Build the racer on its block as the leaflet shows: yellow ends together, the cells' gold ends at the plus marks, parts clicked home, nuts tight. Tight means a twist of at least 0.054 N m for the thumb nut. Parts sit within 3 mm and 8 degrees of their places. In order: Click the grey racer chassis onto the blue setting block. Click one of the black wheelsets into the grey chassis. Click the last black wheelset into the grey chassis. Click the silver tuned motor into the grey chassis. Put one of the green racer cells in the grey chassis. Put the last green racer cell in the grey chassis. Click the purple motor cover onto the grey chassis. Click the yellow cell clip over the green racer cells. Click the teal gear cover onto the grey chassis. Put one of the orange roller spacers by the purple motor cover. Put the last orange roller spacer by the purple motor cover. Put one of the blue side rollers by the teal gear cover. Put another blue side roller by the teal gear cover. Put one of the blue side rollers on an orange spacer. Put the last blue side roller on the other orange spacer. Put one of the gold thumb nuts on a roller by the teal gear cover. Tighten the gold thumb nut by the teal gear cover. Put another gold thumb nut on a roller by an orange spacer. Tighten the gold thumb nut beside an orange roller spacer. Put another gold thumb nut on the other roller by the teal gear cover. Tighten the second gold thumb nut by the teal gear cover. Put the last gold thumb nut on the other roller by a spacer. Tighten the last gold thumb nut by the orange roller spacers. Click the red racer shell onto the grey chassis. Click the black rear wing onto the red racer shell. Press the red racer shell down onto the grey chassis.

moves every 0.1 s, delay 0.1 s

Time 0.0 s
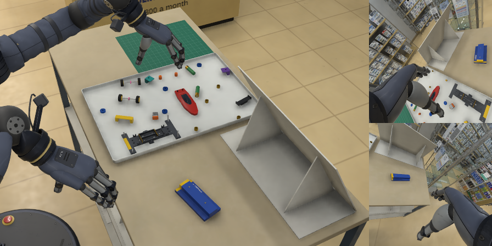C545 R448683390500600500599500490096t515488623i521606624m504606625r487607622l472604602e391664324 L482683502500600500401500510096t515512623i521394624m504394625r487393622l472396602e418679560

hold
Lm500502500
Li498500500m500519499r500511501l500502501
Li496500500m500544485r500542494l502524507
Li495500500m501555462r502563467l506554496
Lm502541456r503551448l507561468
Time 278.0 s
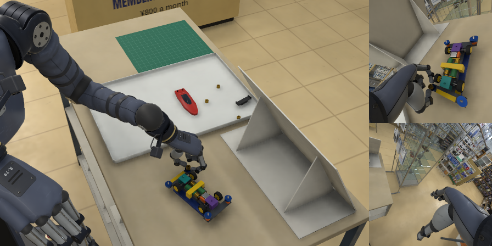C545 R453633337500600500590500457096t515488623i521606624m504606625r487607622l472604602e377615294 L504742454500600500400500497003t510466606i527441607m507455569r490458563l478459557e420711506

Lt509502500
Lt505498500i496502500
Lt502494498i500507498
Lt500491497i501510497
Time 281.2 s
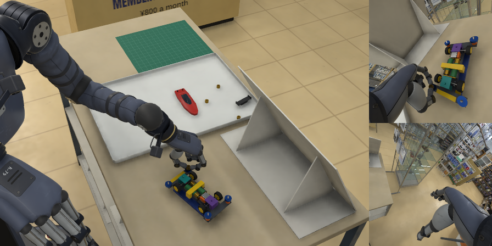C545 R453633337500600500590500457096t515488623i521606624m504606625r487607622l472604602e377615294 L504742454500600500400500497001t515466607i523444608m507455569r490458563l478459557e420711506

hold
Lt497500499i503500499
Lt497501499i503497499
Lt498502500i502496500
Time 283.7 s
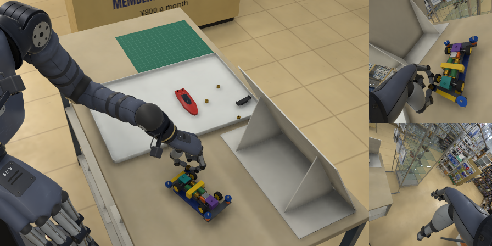C545 R453633337500600500590500457096t515488623i521606624m504606625r487607622l472604602e377615294 L504742454500600500400500497002t509466607i528443608m507455569r490458563l478459557e420711506

Lt509502500i491496500
Lt510502500i492498500
Lt506499500i495501500
Lt502496499i499506499
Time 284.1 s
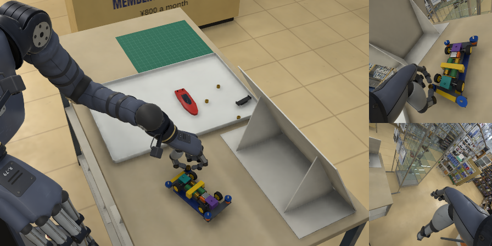C545 R453633337500600500590500457096t515488623i521606624m504606625r487607622l472604602e377615294 L504742454500600500400500497006t519469606i519439607m507455569r490458563l478459557e420711506

Lt500491498i501510498
Lt498491497i502510497
hold
hold
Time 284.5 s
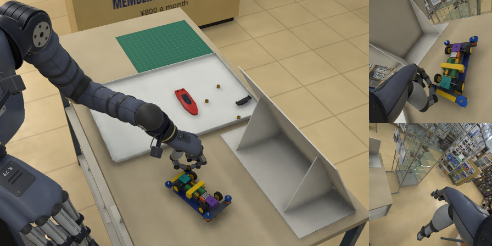C545 R453633337500600500590500457096t515488623i521606624m504606625r487607622l472604602e377615294 L504742454500600500400500497002t519466607i519443608m507455569r490458563l478459557e420711506

Lt498492496
Lt498491496
Lt498491496i502509495
Lt498490497i502509496
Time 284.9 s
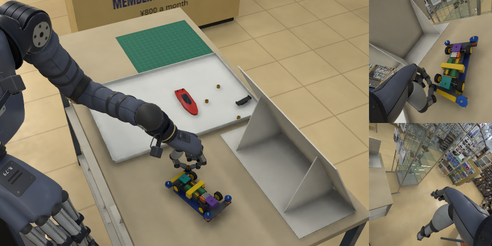C545 R453633337500600500591500457096t515488623i521606624m504606625r487607622l472604602e377615294 L504742454500600500400500497001t516466607i520443608m507455569r490458563l478459557e420711506

Li502509496
hold
Lt498498499i502502499
Lt498501500i502499500
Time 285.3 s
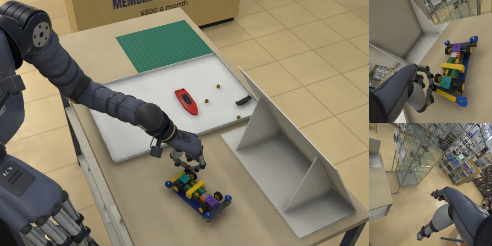C545 R453633337500600500590500457096t515488623i521606624m504606625r487607622l472604602e377615294 L504742454500600500400500497000t511464607i526445608m507455569r490458563l478459557e420711506

Lt497502500i503497500
Lt499502500i501496500
Lt503502500i497496500
Lt508503500i493496500
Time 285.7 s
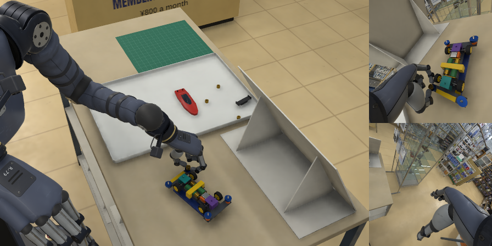C545 R453633337500600500590500457096t515488623i521606624m504606625r487607622l472604602e377615294 L504742454500600500400500497003t510466607i527441608m507455569r490458563l478459557e420711506

Lt510502500i491497500
Lt508501499i494500499
Lt504497499i498504499
Lt501493498i501509498
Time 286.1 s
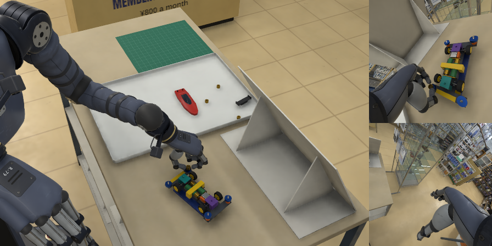C545 R453633337500600500590500457096t515488623i521606624m504606625r487607622l472604602e377615294 L504742454500600500400500497005t520468606i518440607m507455569r490458563l478459557e420711506

Lt500490497i502510497
Lt498492497i501508497
Lt498492497
Lt497492496i501508496
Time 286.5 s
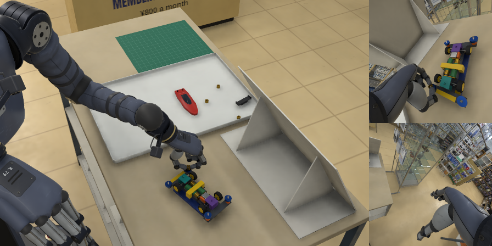C545 R453633337500600500590500457096t515488623i521606624m504606625r487607622l472604602e377615294 L504742454500600500400500497002t519466607i518443608m507455569r490458563l478459557e420711506

Li502508496
Lt498491496i503508496
Lt498490496
Lt498490496i502509496
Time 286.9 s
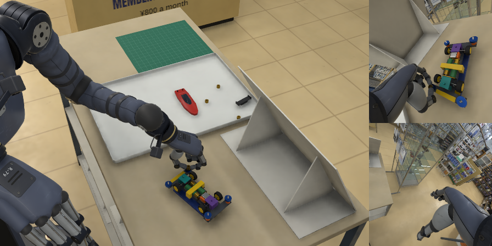C545 R453633337500600500590500457096t515488623i521606624m504606625r487607622l472604602e377615294 L504742454500600500400500497001t516466607i522444608m507455569r490458563l478459557e420711506

hold
hold
Lt497499500i501500500
Lt496501500i503497500
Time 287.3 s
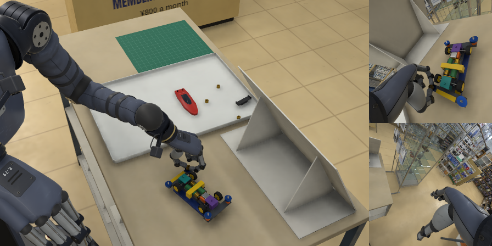C545 R453633337500600500590500457096t515488623i521606624m504606625r487607622l472604602e377615294 L504742454500600500400500497000t512465607i526446608m507455569r490458563l478459557e420711506

Li503496500
Lt501502499i500496499
Lt506503500i494496500
Lt510503500i491497500
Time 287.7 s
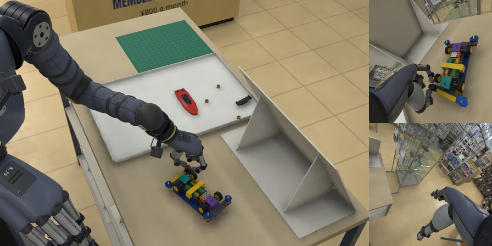C545 R453633337500600500590500457096t515488623i521606624m504606625r487607622l472604602e377615294 L504742454500600500400500497003t510466606i527441607m507455569r490458563l478459557e420711506

Lt509502500i492498500
Lt505498499i496502499
Lt502494498i500507498
Lt500491497i501510497
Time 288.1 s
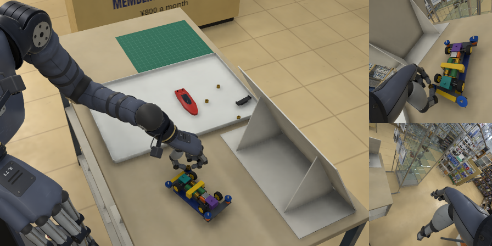C545 R453633337500600500590500457096t515488623i521606624m504606625r487607622l472604602e377615294 L504742454500600500400500497004t520467606i518442607m507455569r490458563l478459557e420711506

Lt498492497i501509497
hold
Lt498492497i502508497
hold
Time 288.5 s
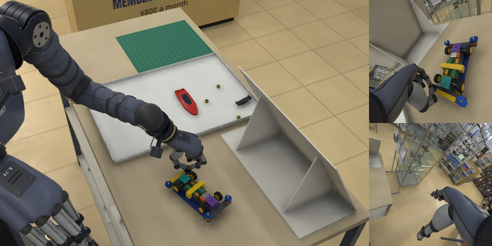C545 R453633337500600500590500457096t515488623i521606624m504606625r487607622l472604602e377615294 L504742454500600500400500497002t519466607i519444607m507455569r490458563l478459557e420711506

Lt498491496
Lt498491496i502508496
Lt498490496
Lt498490497i501509496
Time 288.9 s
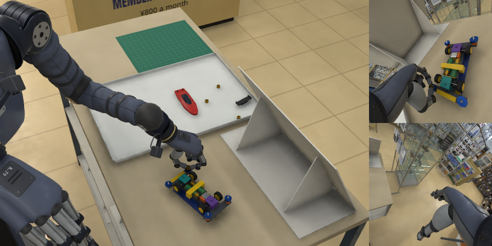C545 R453633337500600500590500457096t515488623i521606624m504606625r487607622l472604602e377615294 L504742454500600500400500497001t515466607i523444608m507455569r490458563l478459557e420711506

Lt499490496
Lt497498499i502502499
Lt496501499i503499499
Li503497499
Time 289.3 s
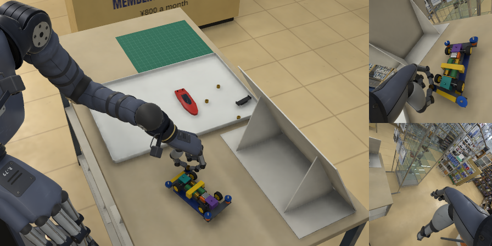C545 R453633337500600500590500457096t515488623i521606624m504606625r487607622l472604602e377615294 L504742454500600500400500497000t511465607i526445607m507455569r490458563l478459557e420711506

Lt499502500i501496500
Lt505502500i497496500
Lt509503500i493496500
Lt510502500i491497500
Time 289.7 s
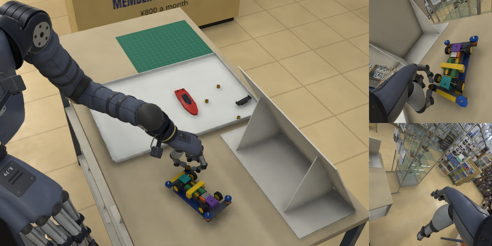C545 R453633337500600500590500457096t515488623i521606624m504606625r487607622l472604602e377615294 L504742454500600500400500497005t514468606i524440607m507455569r490458563l478459557e420711506

Lt507500500i494500500
Lt503496499i498505499
Lt500492498i501510498
L500500500t500490497i502511497
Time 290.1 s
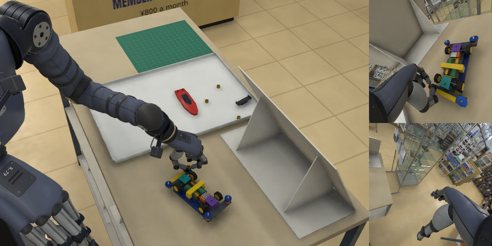C545 R453633337500600500590500457096t515488623i521606624m504606625r487607622l472604602e377615294 L504742454500600500400500497002t520467606i519443607m507455569r490458563l478459557e420711506

Lt498492497
hold
Lt497492496
hold
